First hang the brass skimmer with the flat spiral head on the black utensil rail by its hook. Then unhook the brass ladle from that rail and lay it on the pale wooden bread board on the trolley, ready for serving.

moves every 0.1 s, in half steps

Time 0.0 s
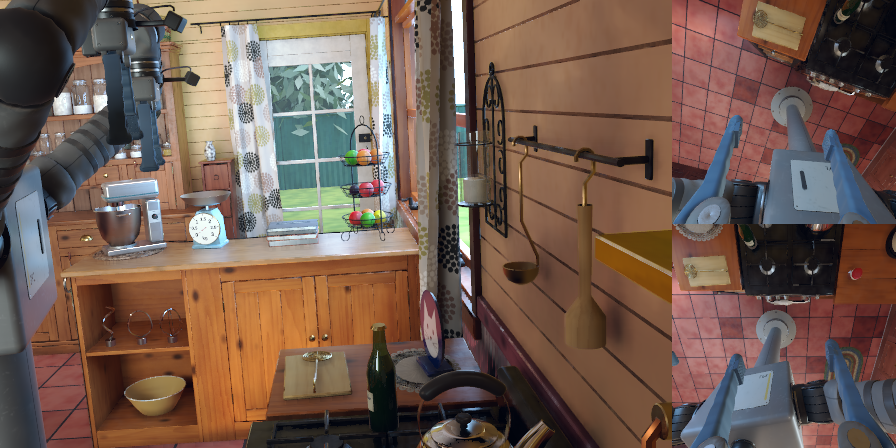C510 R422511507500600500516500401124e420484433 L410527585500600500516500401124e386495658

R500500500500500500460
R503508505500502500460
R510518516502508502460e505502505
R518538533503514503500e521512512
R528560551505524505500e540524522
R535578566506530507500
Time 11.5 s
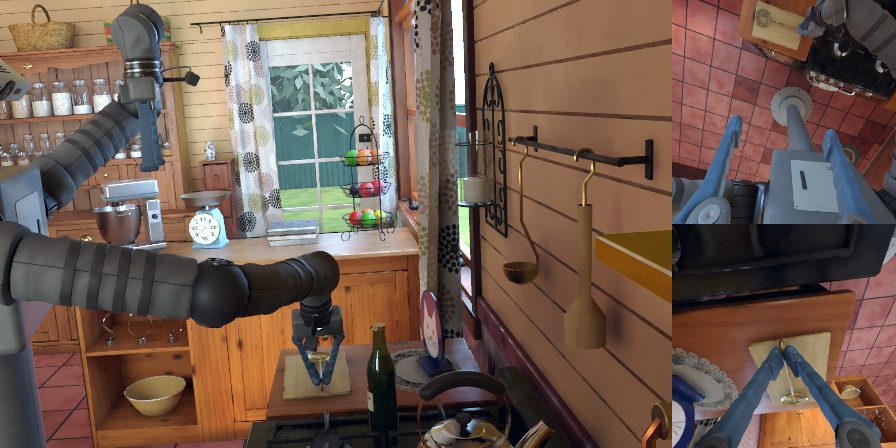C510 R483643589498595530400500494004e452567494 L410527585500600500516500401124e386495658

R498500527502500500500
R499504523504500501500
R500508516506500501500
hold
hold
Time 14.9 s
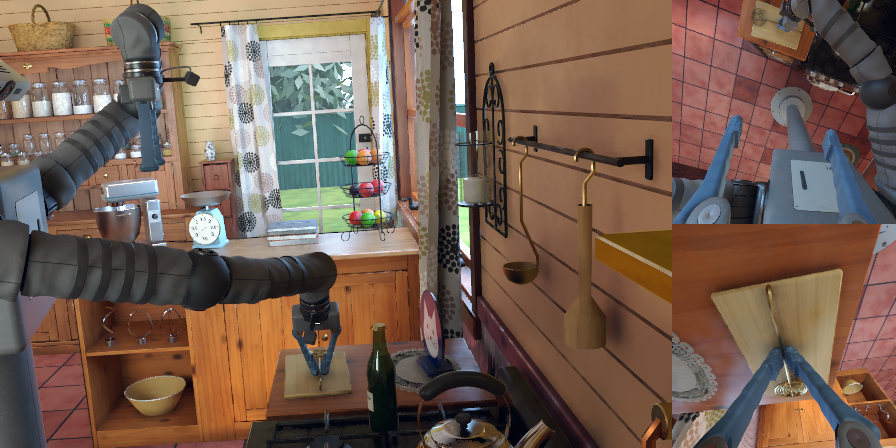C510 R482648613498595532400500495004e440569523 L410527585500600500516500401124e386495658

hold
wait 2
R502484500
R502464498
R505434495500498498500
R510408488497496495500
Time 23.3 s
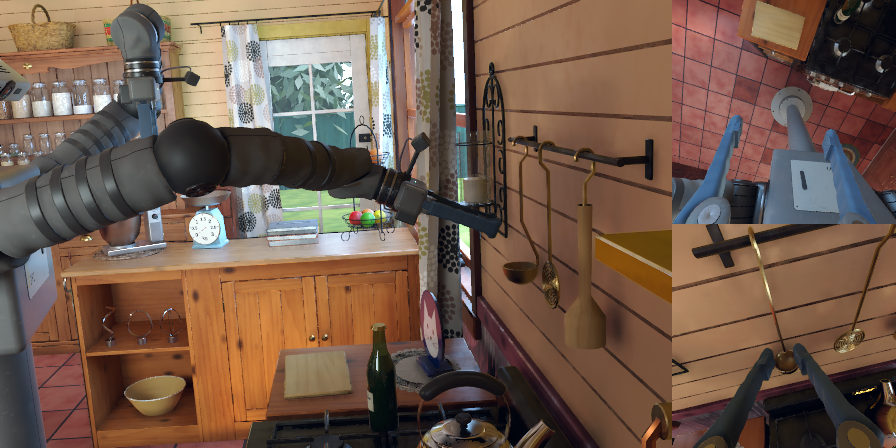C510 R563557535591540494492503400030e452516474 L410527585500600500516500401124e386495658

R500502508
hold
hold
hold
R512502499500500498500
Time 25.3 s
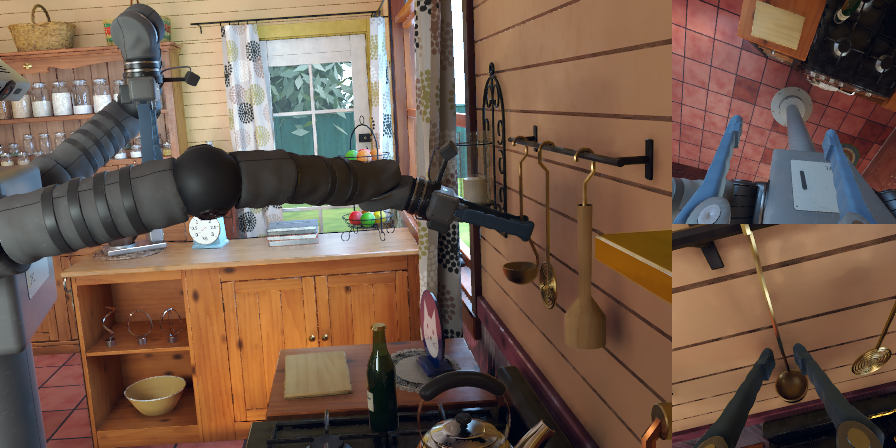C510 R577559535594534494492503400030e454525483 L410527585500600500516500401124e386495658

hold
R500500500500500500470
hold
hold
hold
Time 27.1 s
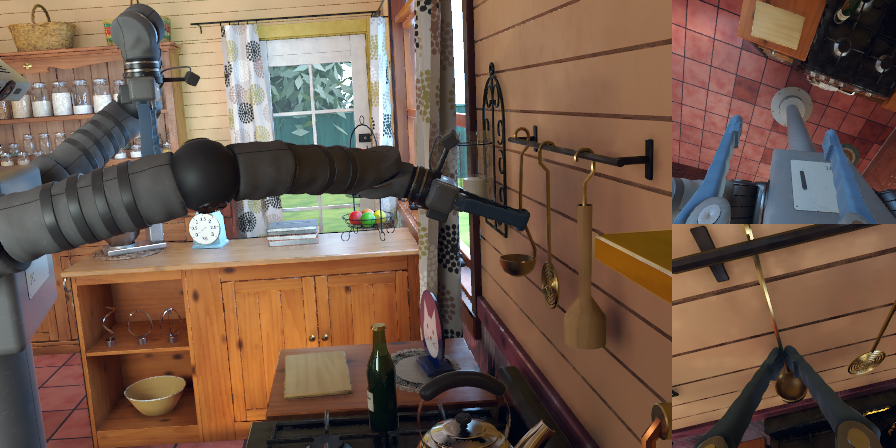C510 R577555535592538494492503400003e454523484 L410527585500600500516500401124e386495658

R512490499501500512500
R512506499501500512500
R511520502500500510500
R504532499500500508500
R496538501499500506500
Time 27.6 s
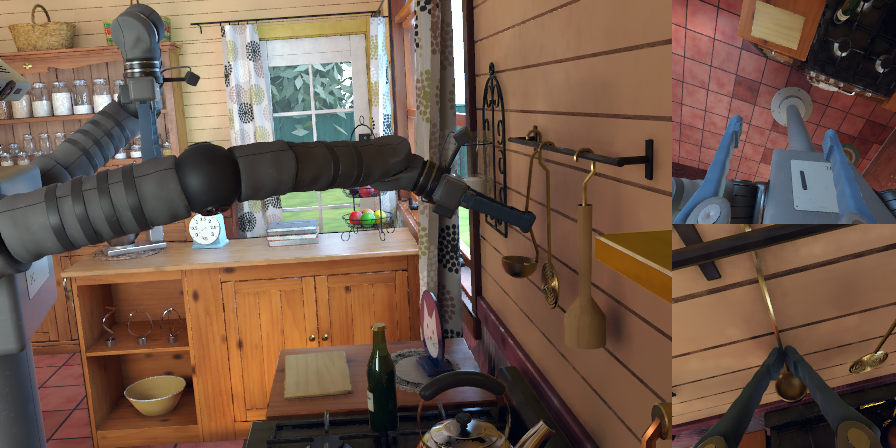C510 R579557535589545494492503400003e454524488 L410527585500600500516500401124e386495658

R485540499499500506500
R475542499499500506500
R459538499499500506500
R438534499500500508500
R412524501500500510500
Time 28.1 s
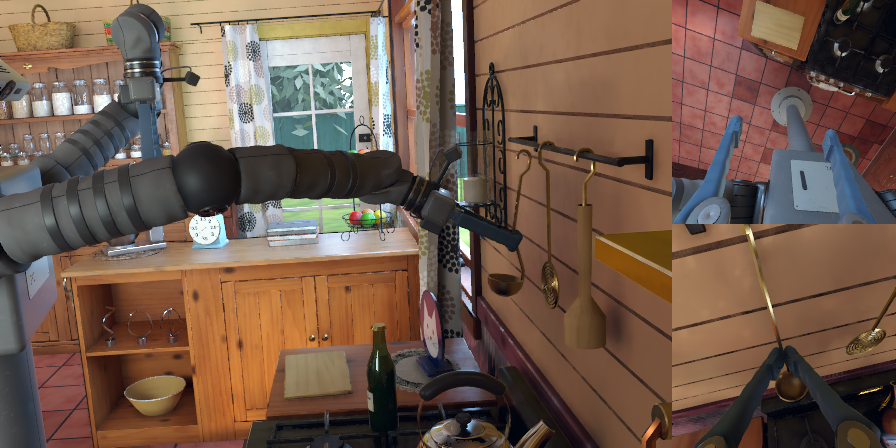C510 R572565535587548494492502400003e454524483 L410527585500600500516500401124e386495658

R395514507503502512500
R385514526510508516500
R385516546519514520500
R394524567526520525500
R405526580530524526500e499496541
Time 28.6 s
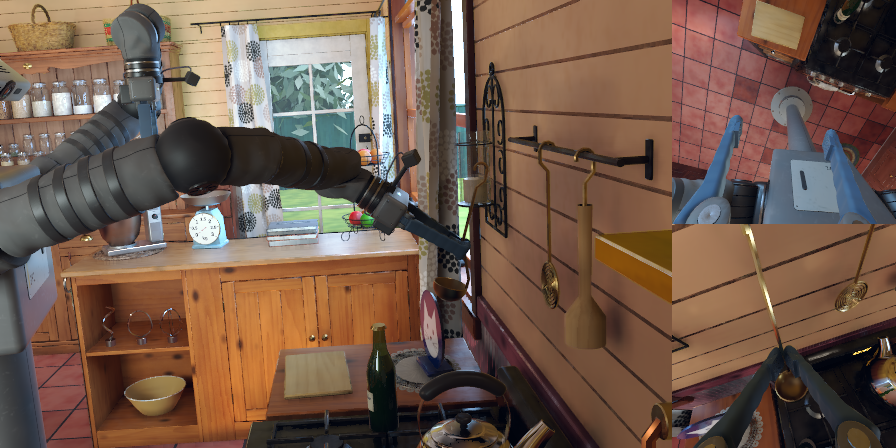C510 R552568540582557494486509401003e452516477 L410527585500600500516500401124e386495658

R414528591532526526500
R418530594534526525500
R418530594534526525500
R418530594534526525500
R418530594535526527500
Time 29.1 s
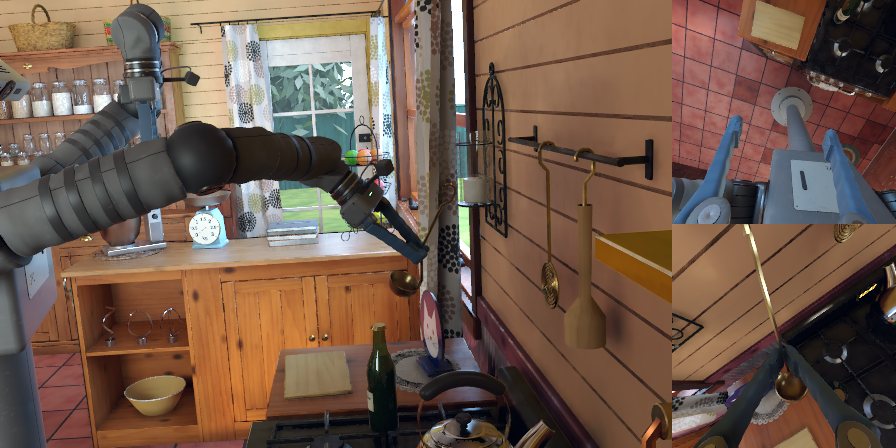C510 R534574560568573495464528411003e452517488 L410527585500600500516500401124e386495658

R420530593535526527500
R420528593534526525500
R420530593534524525500
R418530594534526525500
R420530593536526525500
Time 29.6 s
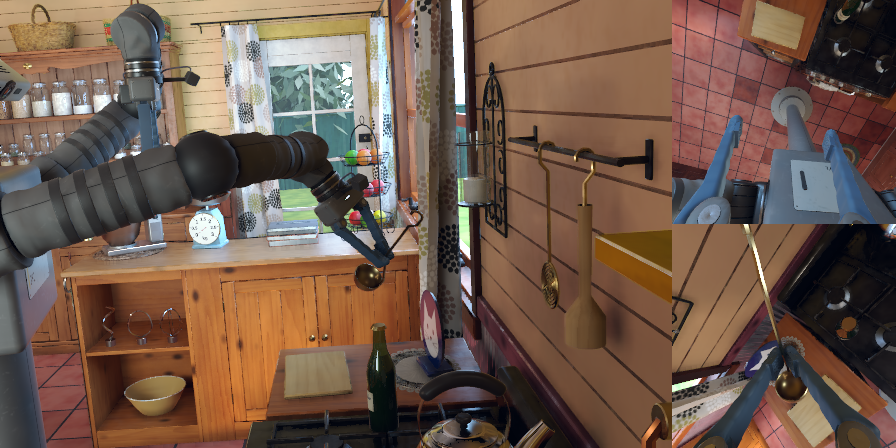C510 R518580579554584503444539427003e451521499 L410527585500600500516500401124e386495658

R420534593536526525500
R420540593534524525500
R422548591534524525500
R422558591534524525500e500562535
R426570590536526525500
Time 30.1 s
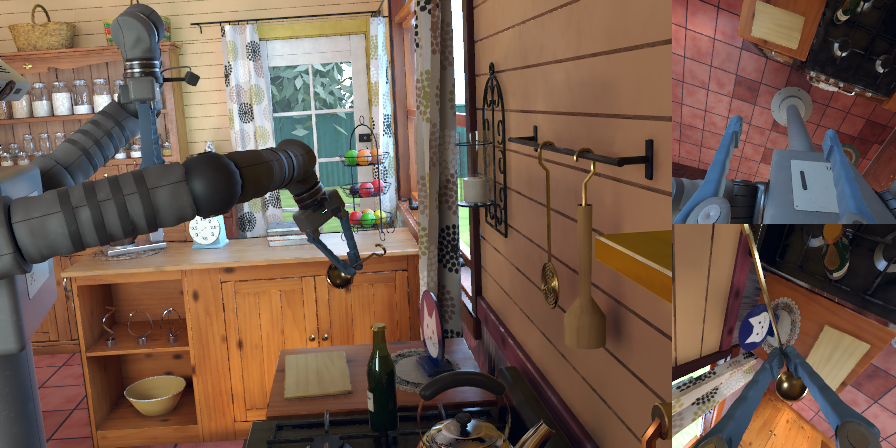C510 R503589597541590516425543449003e451529507 L410527585500600500516500401124e386495658

R427580588536526525500
R431592585534526525500
R431602579532524524500
R438610573529522522500
R443616568529520520500
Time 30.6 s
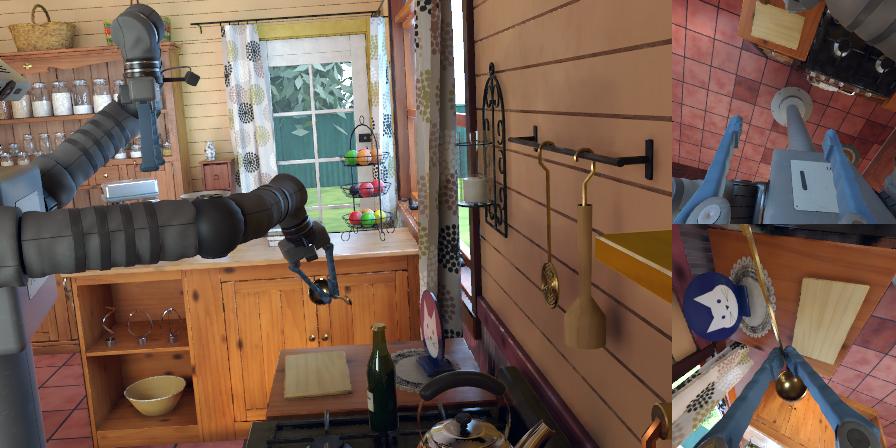C510 R490608613530591529412538472003e449545513 L410527585500600500516500401124e386495658

R448622561529518518500
R453626556526518517500
R457622548524516515500
R464612543520514514500
R472590533517512511500e472578512
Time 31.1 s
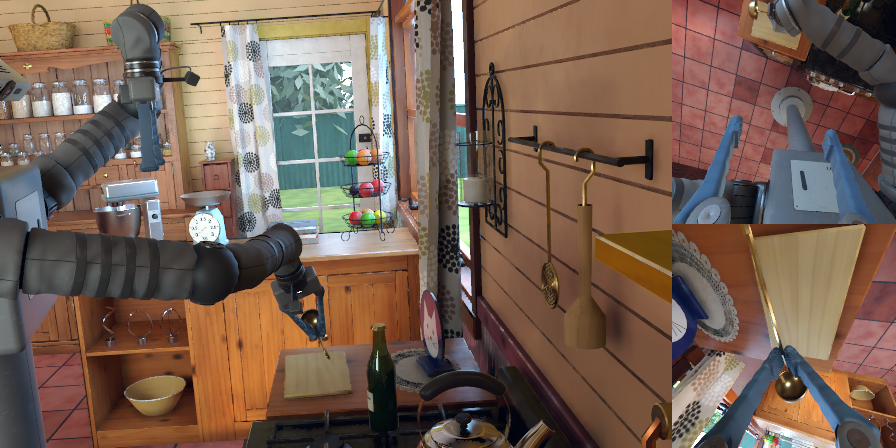C510 R482630623525588540406532487003e445565516 L410527585500600500516500401124e386495658

R479564525512508508500
R487538515
hold
hold
hold
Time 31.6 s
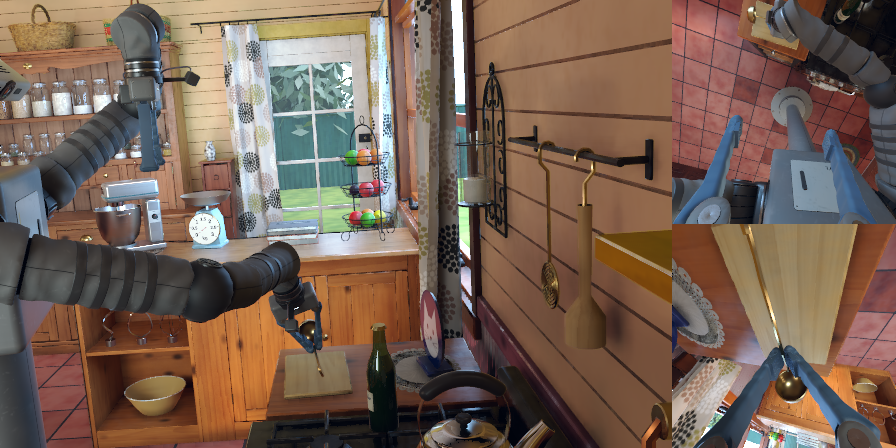C510 R479639626523587544405529492003e442572518 L410527585500600500516500401124e386495658

hold
R500510500502500500500
R500520500
R500532500504500501500
R500538500
R500534500
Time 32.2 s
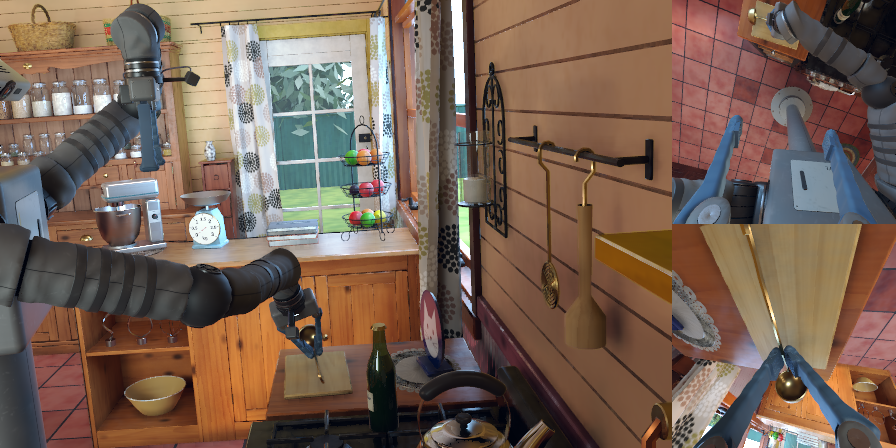C510 R479643626523586545405529493003e441575517 L410527585500600500516500401124e386495658

R500528500
hold
hold
hold
hold
R500504500500500500511
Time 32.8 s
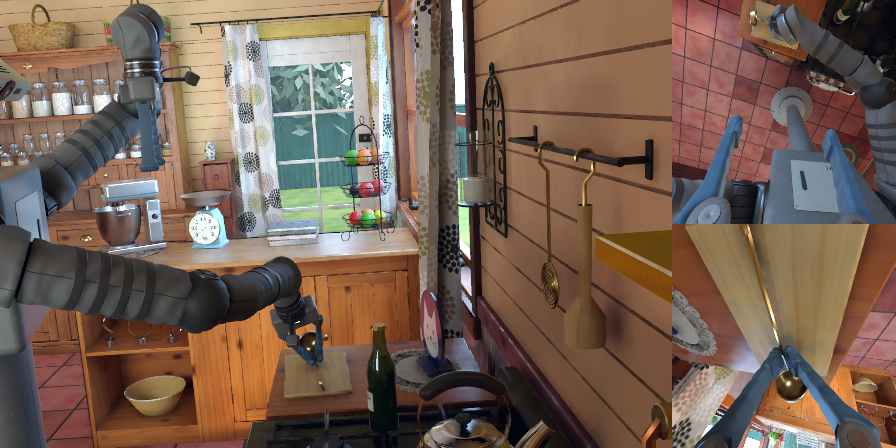C510 R479646626523586545405529493003e440576518 L410527585500600500516500401124e386495658

hold
hold
hold
hold
hold
R496482499
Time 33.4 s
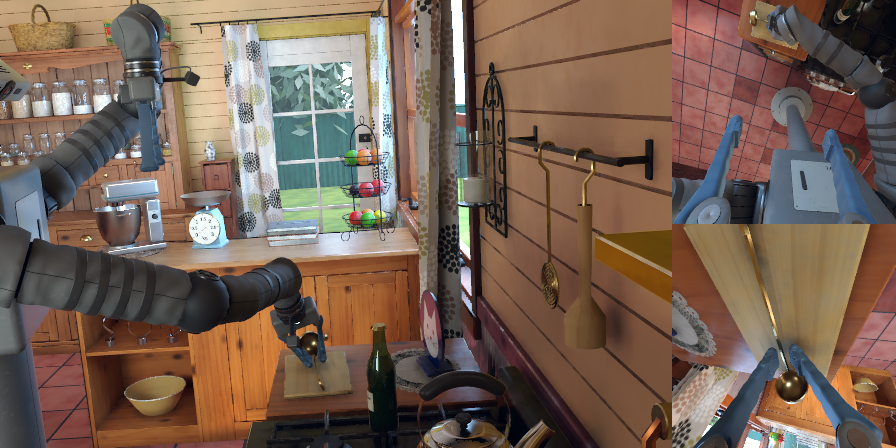C510 R479646626523586545405529493017e440577518 L410527585500600500516500401124e386495658

R489464498
R485432495
R479408490
R480386482
R480372474
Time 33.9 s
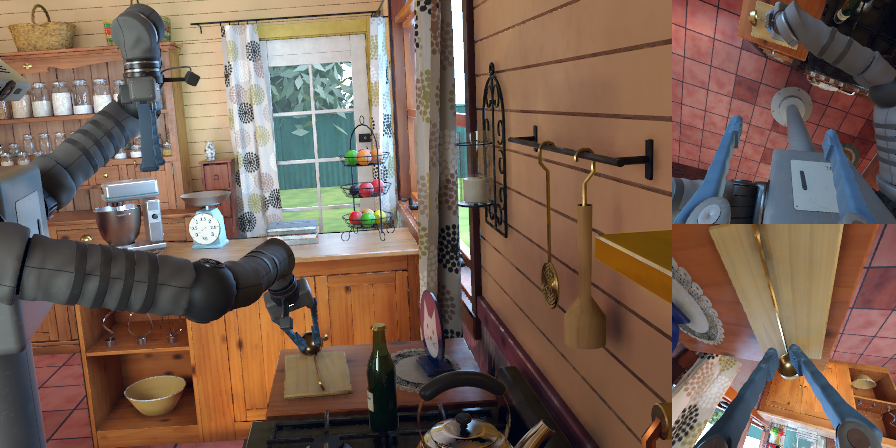C510 R476633625523586546405529493017e444570514 L410527585500600500516500401124e386495658

R483370469
R483378471e529436465
R487402476
R490428484
R495456489
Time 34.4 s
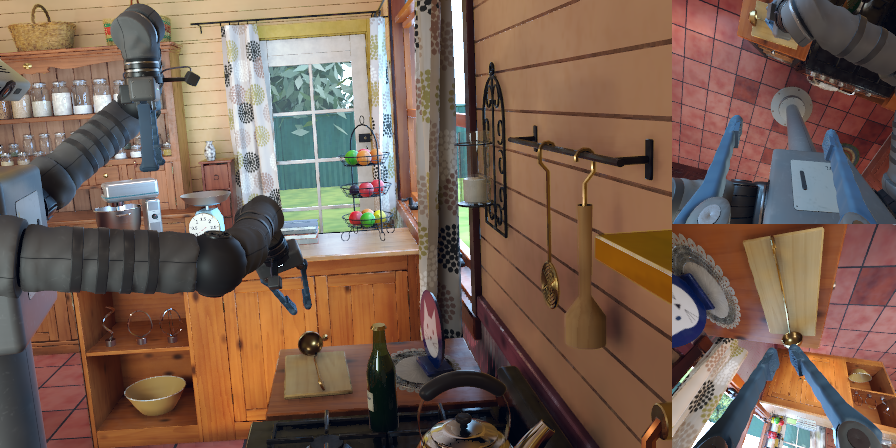C510 R473611620523586546405530493017e450558507 L410527585500600500516500401124e386495658

hold
R500492498
hold
hold
hold
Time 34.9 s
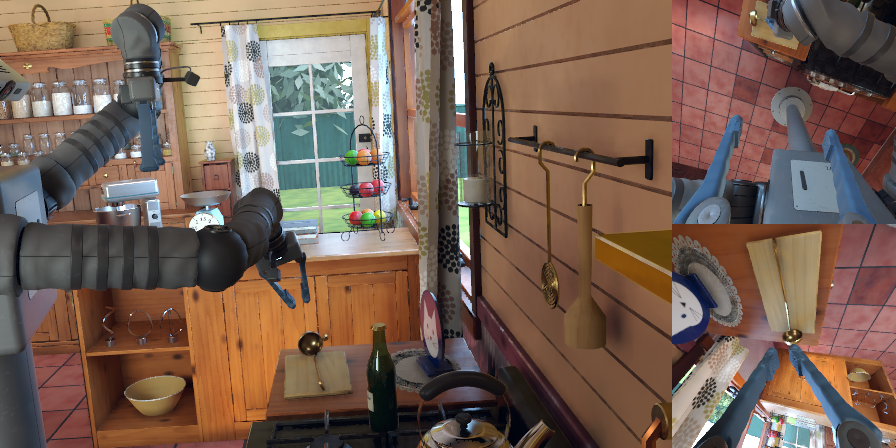C510 R473609619523586545405529493017e451557507 L410527585500600500516500401124e386495658

hold
hold
hold
hold
hold
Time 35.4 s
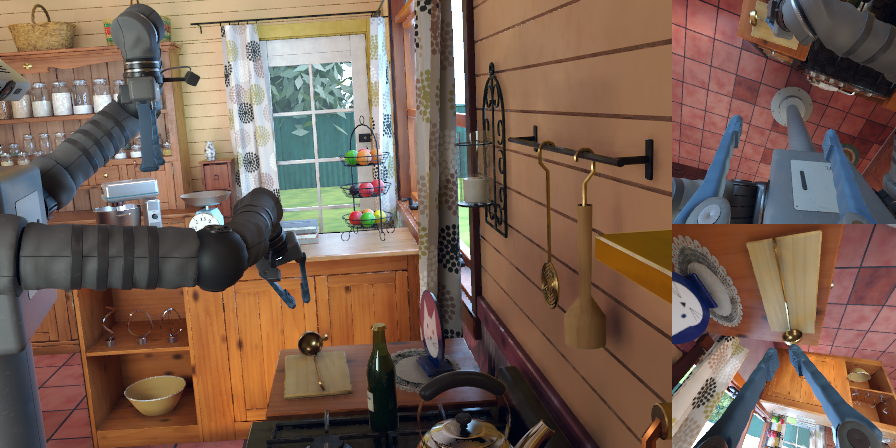C510 R473609619523586545405529493017e451557507 L410527585500600500516500401124e386495658

done
